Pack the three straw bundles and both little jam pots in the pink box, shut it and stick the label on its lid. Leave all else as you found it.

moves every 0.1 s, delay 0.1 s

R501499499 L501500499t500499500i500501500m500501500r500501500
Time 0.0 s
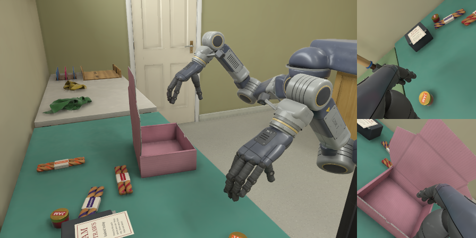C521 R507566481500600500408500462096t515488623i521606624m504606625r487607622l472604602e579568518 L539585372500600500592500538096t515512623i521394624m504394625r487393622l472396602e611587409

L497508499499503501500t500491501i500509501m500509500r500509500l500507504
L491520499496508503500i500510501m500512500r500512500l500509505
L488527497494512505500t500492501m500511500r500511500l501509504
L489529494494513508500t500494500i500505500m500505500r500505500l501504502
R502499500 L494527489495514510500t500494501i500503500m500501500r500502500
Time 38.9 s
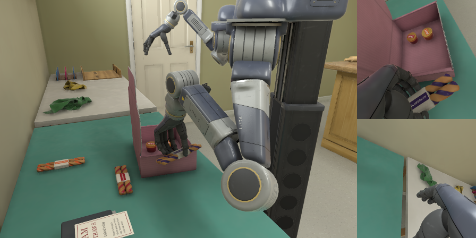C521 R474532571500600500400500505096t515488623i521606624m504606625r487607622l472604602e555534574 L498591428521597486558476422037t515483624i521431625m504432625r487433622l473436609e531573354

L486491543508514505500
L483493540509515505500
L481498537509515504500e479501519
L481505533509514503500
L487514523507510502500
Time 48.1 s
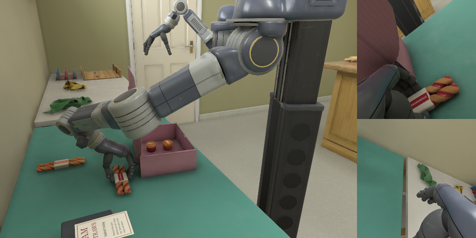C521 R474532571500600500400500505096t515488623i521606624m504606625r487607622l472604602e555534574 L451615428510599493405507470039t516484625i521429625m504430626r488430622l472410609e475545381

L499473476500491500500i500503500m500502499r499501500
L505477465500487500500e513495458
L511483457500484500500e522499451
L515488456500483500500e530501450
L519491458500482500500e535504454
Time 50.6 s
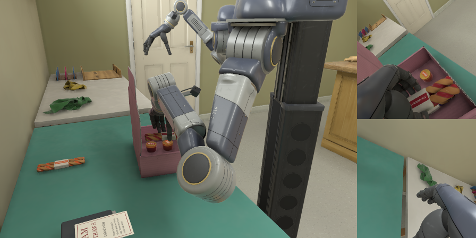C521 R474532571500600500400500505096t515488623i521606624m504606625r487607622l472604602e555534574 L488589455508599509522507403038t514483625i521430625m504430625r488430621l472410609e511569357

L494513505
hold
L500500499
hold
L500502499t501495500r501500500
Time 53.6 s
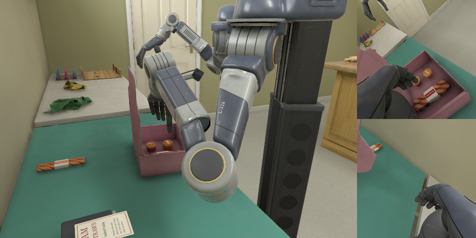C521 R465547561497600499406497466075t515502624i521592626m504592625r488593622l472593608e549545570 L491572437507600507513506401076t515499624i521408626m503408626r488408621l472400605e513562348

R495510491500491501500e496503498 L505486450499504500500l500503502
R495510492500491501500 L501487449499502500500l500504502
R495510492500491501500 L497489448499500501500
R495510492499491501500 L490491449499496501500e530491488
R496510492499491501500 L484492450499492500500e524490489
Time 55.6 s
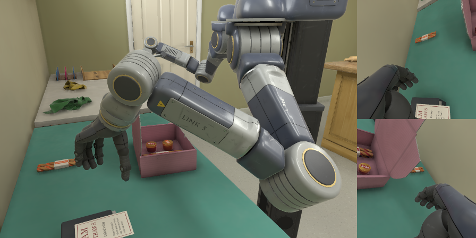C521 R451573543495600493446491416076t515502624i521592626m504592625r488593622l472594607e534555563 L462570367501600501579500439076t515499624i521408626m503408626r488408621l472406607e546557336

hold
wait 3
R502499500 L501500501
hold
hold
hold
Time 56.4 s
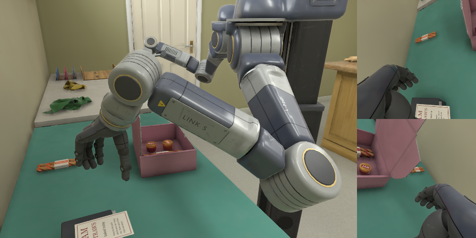C521 R451572543495600493446492416076t515502624i521592626m504592625r488593622l472594607e534554563 L462570367500600500579500439076t515499624i521408626m503408626r488408621l472406607e546557337

B501498503
B503491510
B506481521
B509471533
B512462543
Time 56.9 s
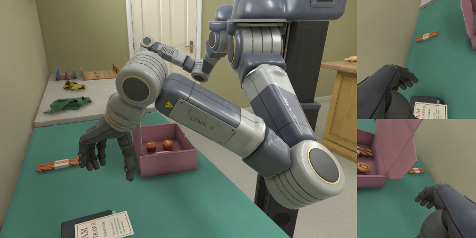C521 R446572542496600493450492414076t515502624i521592626m504592625r488593622l472594607e529554566 L465571367500600501582500443076t515499624i521408626m503408626r488408621l472406607e549557340

B514454551
B517449558
B519444565
B521441569
B522439571
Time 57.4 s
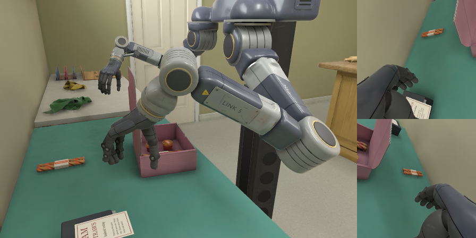C521 R418572543497600492470492405076t515502624i521592626m504592625r488593622l472594607e497554583 L475570376500600500592500462076t515499624i521408626m503408626r488408621l472406607e563557365

B522439571
B521439570
B520442567
B519447562
B516453555
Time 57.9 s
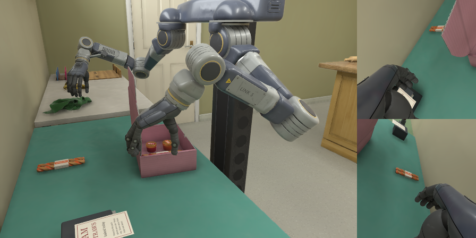C521 R386573534500600491497491400076t515502624i521592626m504592625r488593622l472594607e450554593 L485570389500600500599500488076t515499624i521408626m503408626r488408621l472406607e573557402

B513459547
B511467538
B508476528
B504485517
hold
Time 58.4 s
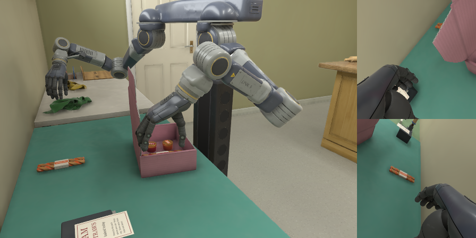C521 R369573525501600492512491401076t515502624i521592626m504592625r488593622l472594607e421554593 L489570396500600500600500503076t515499624i521408626m503408626r488408621l472406607e574557425

hold
hold
hold
hold
hold
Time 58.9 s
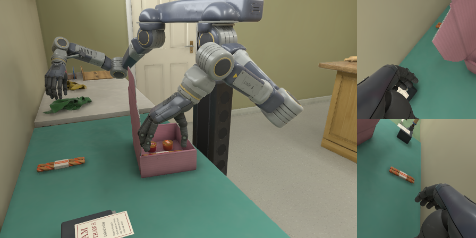C521 R369572524501600492512492401076t515502624i521592626m504592625r488593622l472594607e419554593 L490570396500600501600500503076t515499624i521408626m503408626r488408621l472406607e574557426

hold
hold
hold
hold
R506504487501498500500
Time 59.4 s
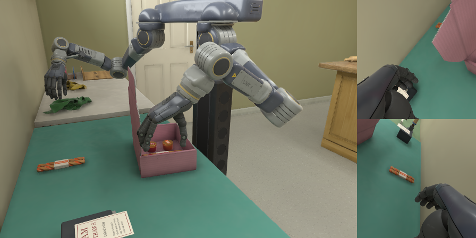C521 R369572524501600492512492401076t515502624i521592626m504592625r488593622l472594607e419554593 L489570396500600500600500503076t515499624i521408626m503408626r488408621l472406607e574557426

R511508472501497499500
R514511461502496499500
R515514455502496499500
R515515453502496499500e488501478
R514516454502496499500e487499477
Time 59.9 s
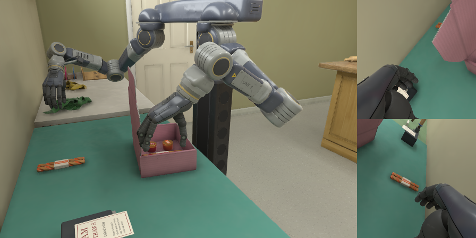C521 R375578506503600495518495402076t515502624i521592626m504592625r488593622l472594607e416557585 L489570396500600500600500503076t515499624i521408626m503408626r488408621l472406607e574557426

R512517455502497500500e487500474
R512518455502497500500e488501471
R512518454501495499500e488499468
R512518455501494499500
R513517455501494499500
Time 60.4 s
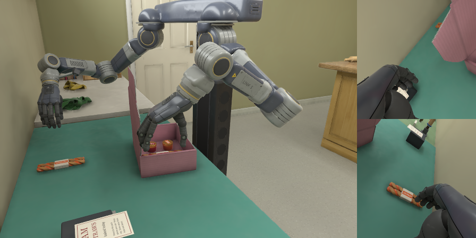C521 R382589480505600500526498404076t515502624i521592626m504592625r488593622l472594607e409556570 L489570396500600500600500503076t515499624i521408626m503408626r488408621l472406607e574557426

R514516455501494499500
R516515455501495499500
R516515458500496499500e497495463
R512519469500497499500e500497472
R508521482
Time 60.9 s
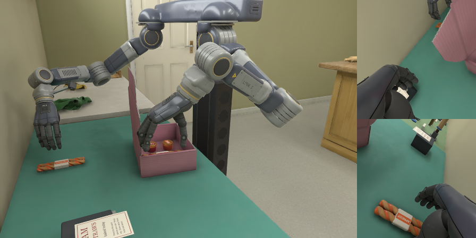C521 R390598455508600503536500407076t515502624i521592626m504592625r488593622l472594607e405554549 L490570396500600501600500503076t515499624i521408626m503408626r488408621l472406607e574557426

R504513493
R501504500
hold
hold
R500510501500499500500t500506500i500496500m500496500r500496500l500498501
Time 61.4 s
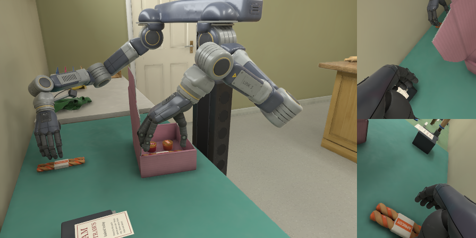C521 R392603452508600503536500407076t515502624i521592626m504592625r488593622l472594607e407555544 L490570396500600500600500503076t515499624i521408626m503408626r488408621l472406607e574557426

R500520501m500495500r500495500
R501523501t500506500i500496500m500495500r500495500l500497501
R500521501t500506500i500496500m500495500r500495500l500496501
R501517501t500505500i500496500m500495500r500495500l500495501
R501512502t500505500i500495500m500495500r500495500l500494500
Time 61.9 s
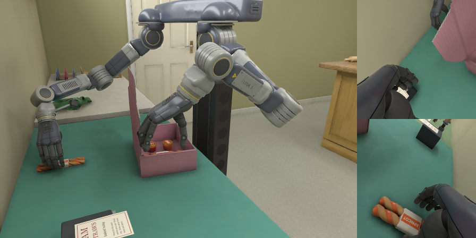C521 R392614452508600504537500407061t515510624i521586625m504585625r488586622l473589609e409558542 L489570396500600501600500503076t515499624i521408626m503408626r488408621l472406607e574557426

R500507502t500504500i500495500m500495500r500495500l500494500
R500503501t500504500i500495500m500495500r500495500l500495500
Rt500504500i500495500m500495500r500495500l500494500
Rt500504500i500495500m500495500r500495500l500495500
Ri500495500m500495500r500495500l500495500
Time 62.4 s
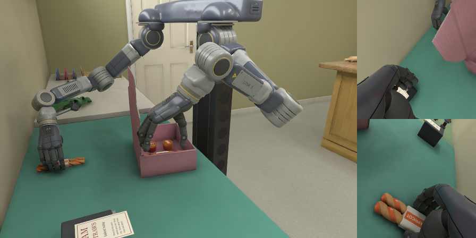C521 R392617452508600503537500407047t515516624i521578626m504577625r488578622l473579609e410559541 L490570396500600501600500503076t515499624i521408626m503408626r488408621l472406607e574557426

Rt500503500i500495500m500495500r500495500l500495500
Rt500503500i500495500m500495500r500495500l500495500
Rt500499500i500494500m500499500r500495500l500495500
Ri500497500r500495500l500495500
R500499501t500505499m500499499r500496500
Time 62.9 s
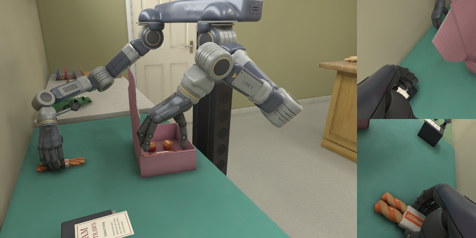C521 R392617452508600503537500407040t515517624i521571626m504572626r488571622l472571609e410559542 L490570396500600501600500503076t515499624i521408626m503408626r488408621l472406607e574557426

R500492501r500499500
R500483503t500507500m500498500l500499500
R497476511e493493512
R493474521i500498499
R488479533499501500500t499504499
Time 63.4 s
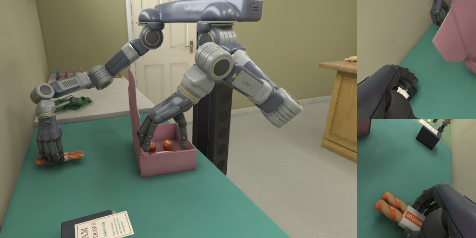C521 R391609455508600503537500407038t516518625i521572626m504571625r488570622l472569609e408557544 L490570396500600501600500503076t515499624i521408626m503408626r488408621l472406607e574557426

R485486544
R484489548
R485488548e502499531
R486485547e502496530
R486483547e503496528
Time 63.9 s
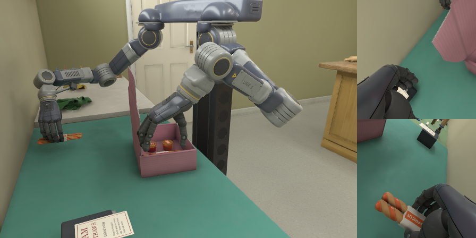C521 R382601479508600502536499407038t515518624i521572625m504571625r488570622l472568609e409558562 L489570396500600501600500503076t515499624i521408626m503408626r488408621l472406607e574557426

R486482546500501499500e503495526
R487483546e503494525
R486484547501501500500
R485485547501501500500
R483485546501502500500
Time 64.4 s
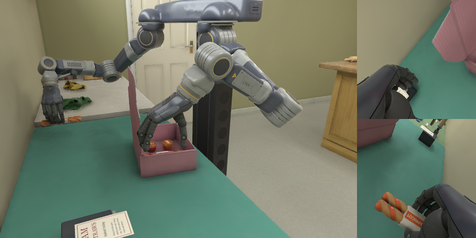C521 R373592505508600502535499406038t515518624i521571625m504571625r488570622l472568609e411556577 L489570396500600501600500503076t515499624i521408626m503408626r488408621l472406607e574557426

R483487545
R485490539500501500500e500489515
R488493530500501500500e499489512
R494496517
R499498505
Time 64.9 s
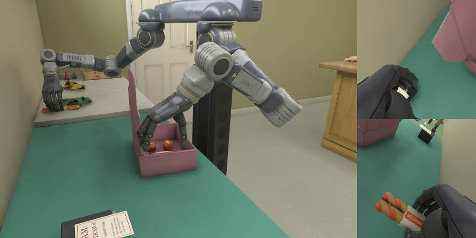C521 R365586525508600502532499405038t515518624i521571625m504571625r488570622l472568609e412551586 L489570396500600500600500503076t515499624i521408626m503408626r488408621l472406607e574557426

hold
hold
hold
hold
B498501499
B493505498
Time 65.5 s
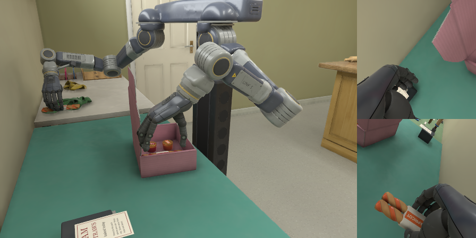C521 R365586526508600502532500405038t515518624i521571625m504571625r488570622l472568609e412551587 L489570396500600500600500503076t515499624i521408626m503408626r488408621l472406607e574557426

B486512496
B479518493
B473523490
B467528488
B461533487
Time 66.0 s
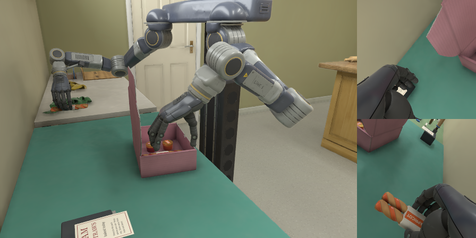C521 R376586528508600502530500405038t515518624i521571625m504571625r488570622l472568609e425551589 L498570396500600500600500501076t515499624i521408626m503408626r488408621l472406607e583557425

B457536485
B454539484
B451542483
B449543482
B449544482
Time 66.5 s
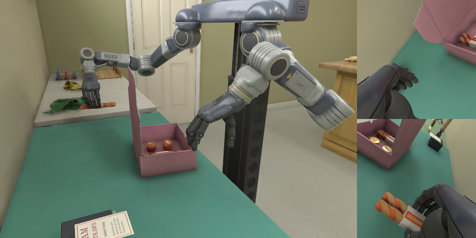C521 R409586534509600502525500403038t515518624i521571625m504571625r488570622l472568609e461551591 L523570395500600500600500495076t515499624i521408626m503408626r488408621l472406607e609557418

B450543483
B451542483
B453540483
B456538484
B460534486
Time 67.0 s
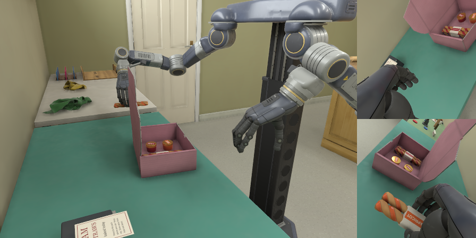C521 R446586538508600501518500402038t515518624i521571625m504571625r488570622l472568609e502551592 L550570392500600500599500489076t515499624i521408626m503408626r488408621l472406607e638557409

B465529488
B471524490
B477519492
B484514495
B491508497
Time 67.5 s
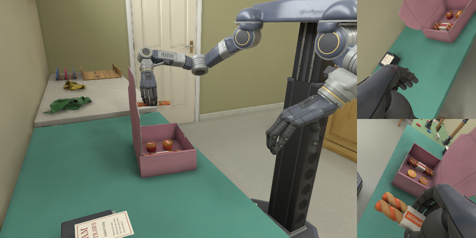C521 R471586540508600501513500401038t515518624i521571625m504571625r488570622l472568609e529551591 L569570389500600501599500484076t515499624i521408626m503408626r488408621l472406607e657557402

hold
hold
hold
hold
hold
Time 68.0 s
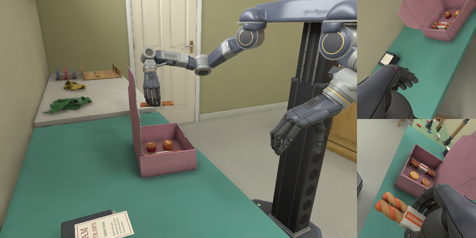C521 R473587540509600501513500401038t515518624i521571625m504571625r488570622l472568609e532551590 L570571388500600500599500484076t515499624i521408626m503408626r488408621l472406607e659557401

hold
hold
hold
R504501484
R508501467501501500500
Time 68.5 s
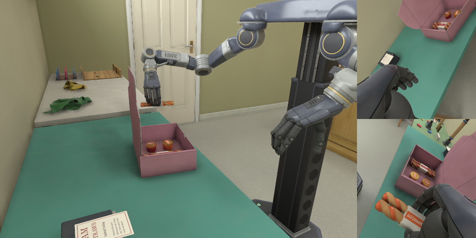C521 R474586540509600501513500401038t515518624i521571625m504571625r488570622l472568609e532551590 L571570388500600500599500484076t515499624i521408626m503408626r488408621l472406607e659557401

R511501456502502500500
R513500450502503501500e494506487
R515499448502500501500e490502485
R516497449501497500500e486500480
R516497449500497500500e486500478
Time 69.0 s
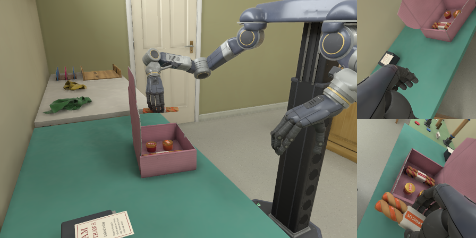C521 R480587516508600504511503401038t515518624i521571625m504571625r488570622l472568609e529554583 L571570388500600500599500484076t515499624i521408626m503408626r488408621l472406607e659557401

R516498449500498500500
R514500449
R510501448499501500500
R505502448498500500500e485495468
R499503448498497501500e483490463
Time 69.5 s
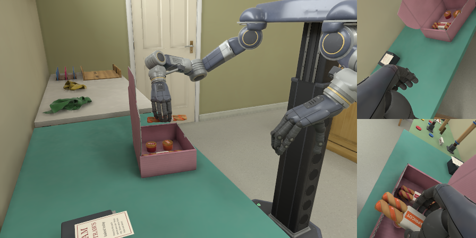C521 R488587487509599505514504401038t515518624i521571625m504571625r488570622l472568609e522554569 L571570388500600500599500484076t515499624i521408626m503408626r488408621l472406607e659557401

R495505449498494500500e484489457
R493508452497492500500e487489454
R494514465498493500500
R496518481499496501500
R498513494499498501500
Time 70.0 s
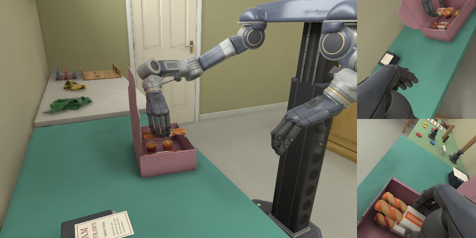C521 R486592460509600503524501403038t515518624i521571625m504571625r488570622l472568609e515548546 L571571388500600500599500484076t515499624i521408626m503408626r488408621l472406607e659557401

hold
hold
hold
hold
hold
R500508501
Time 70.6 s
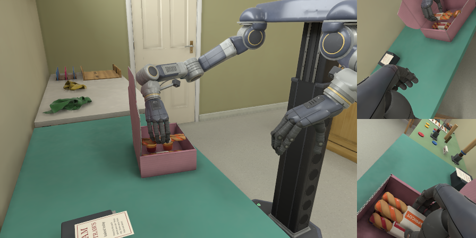C521 R485595458508600503526500403038t515518624i521571625m504571625r488570622l472568609e515549544 L571570388500600501599500484076t515499624i521408626m503408626r488408621l472406607e659557401

R500517502
R501520502
R501519501
R501517501
R500514501
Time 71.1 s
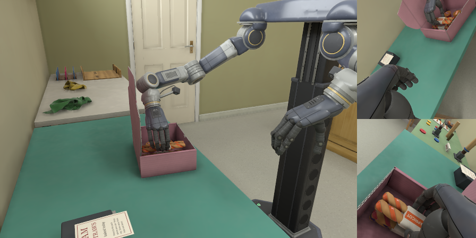C521 R485604459508600503526500403038t515518624i521571625m504571625r488570622l472568609e517552543 L571570388500600500599500484076t515499624i521408626m503408626r488408621l472406607e659557401

R501509501
R501504501
R501501501
hold
hold
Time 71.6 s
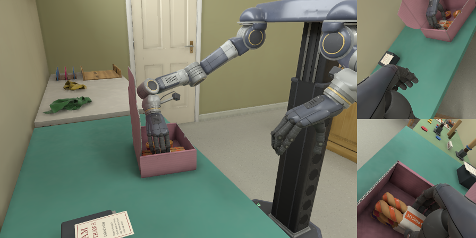C521 R485608458508600503526500403038t515518624i521571625m504571625r488570622l472568609e518554542 L571570388500600500599500484076t515499624i521408626m503408626r488408621l472406607e659557401

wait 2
Rt500502500i500499500 L486496504503498500500t500491501i500507500m501508500r500509500l500508502
R500497501t500499500i500500501m500499500r500499500 L470492508507497499500t500487501i500511500m501512500r500513500l500511502
R500483501t500498500i500502500m500502500r500502500l500502500 L459490510509496499500t500488500i500510500m500512500r500512500l500507501
R500466502499501499500t500497500i500503500m500503500r500503500l500503500e492488508 L454489511509496500500t500492500i500504500m500505500r500505500l500504500
R500461510499506498500t500497500i500504500m500505500r500505500l500505500 L453488512509496501500t500499500i500504500m500504500r500503500l500504500
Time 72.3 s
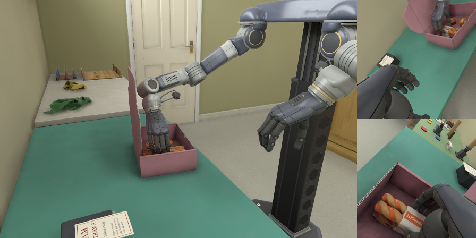C521 R485605458508600503526500403041t515516624i521572626m504571625r488570622l472569609e518553542 L559568391501600510599500488054t515488625i521418626m504419626r488419621l472416610e650554394

R500463517500512497500t500494500i500508500m500509500r500511500l500510500 L453488513510496501500t500498500i500504500e461488484
R500470521499516496500t500497500m500508500l500513500 L454489513510495501500t500498499i500502499m500502499e462488488
R500476523498517495500 L453489513510494501500i500501500e461491492
R500480524498517495500 L453490513510493501500e461492495
R499481524499517495500i500501500 L453490513511493501500e461492498
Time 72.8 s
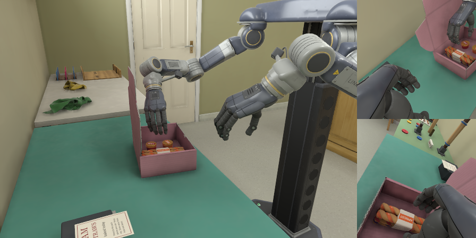C521 R485587467514599498503497400055t515512624i521581626m504582626r487582622l472583609e517551556 L532562397499596529600502497046t515483624i521422625m504423625r488422621l472420610e628548386

R499481525498517495500 L454490513511494501500e461492501
R499481526497517495500 L454490513511495501500e461491503
R499481528497517495500 L454489512511494501500
R499481529497517495500 L454488511511494501500
R498480532497517495500 L454487511511494501500
